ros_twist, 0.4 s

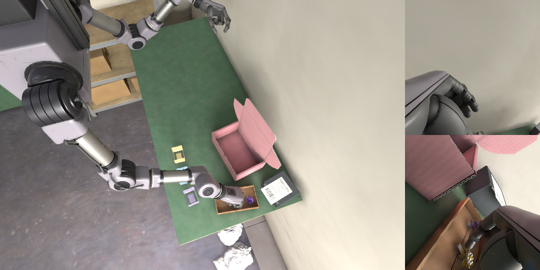R 485 -484 21, 6 -38 -92, 99 -7 9, 15, tips 14 24 124, 22 65 125, 5 44 72, -11 40 64, -27 38 57. L 600 189 391, 0 -81 -59, -100 1 0, 31, tips 15 -24 124, 23 -70 125, 5 -70 125, -11 -40 66, -27 -37 59. Base. Camera 332 -619 1057, 8 44 -90, 97 -25 -3

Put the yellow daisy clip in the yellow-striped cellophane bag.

right_twist: {linear: {x: -0.008, y: 0.009, z: 0.054}, angular: {x: 0.01, y: 0.01, z: 0.01}}
right_gripper: {position: 0.001}
right_thumb: {thumb_x: 0.001, thumb_y: -0.014, thumb_z: 0.003}
right_index: {index_x: 0.002, index_y: 0.013, index_z: 0.004}
right_middle: {middle_x: 0.000, middle_y: 0.000, middle_z: -0.011}
right_ring: {ring_x: 0.000, ring_y: 0.000, ring_z: -0.008}
right_little: {little_x: 0.000, little_y: 0.001, little_z: -0.007}
left_twist: {linear: {x: 0.000, y: 0.000, z: 0.000}, angular: {x: 0.00, y: 0.00, z: 0.00}}
left_gripper: {position: 0.031}
left_thumb: {thumb_x: 0.000, thumb_y: 0.000, thumb_z: 0.000}
left_index: {index_x: 0.000, index_y: 0.000, index_z: 0.000}
left_middle: {middle_x: 0.000, middle_y: 0.000, middle_z: 0.000}
left_ring: {ring_x: 0.000, ring_y: 0.000, ring_z: 0.000}
left_little: {little_x: 0.000, little_y: 0.000, little_z: 0.000}
cmd_vel: {linear: {x: 0.000, y: 0.000}, angular: {z: 0.000}}
